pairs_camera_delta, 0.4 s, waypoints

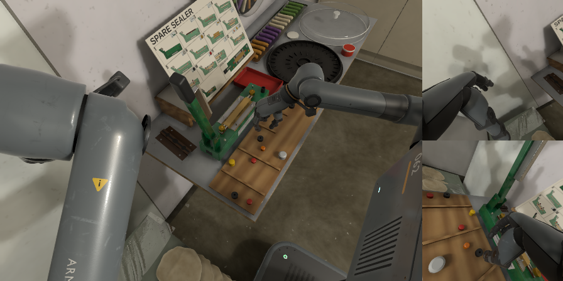R 186 -50 870, 6 55 83, -100 3 5, 15, tips 17 24 123, 25 68 125, 6 44 75, -13 40 67. L -220 29 419, 7 55 83, 85 41 -34, 96, tips 17 13 122, 29 -106 123, 6 -107 125, -18 -107 121. Base. Camera 1660, -7 -55 -83

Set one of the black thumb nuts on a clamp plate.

R: position x=-3 y=+34 z=+73 rotation rx=-0.7 ry=-5.1 rz=-7.9 grip=-1 thumb thumb_x=+0 thumb_y=+2 thumb_z=+0 index index_x=+0 index_y=-1 index_z=+0 middle middle_x=+0 middle_y=+0 middle_z=+0 ring ring_x=+0 ring_y=+0 ring_z=+0 | L: position x=+0 y=+0 z=+0 | base forward=+0 left=+0 turn_left=+0.0
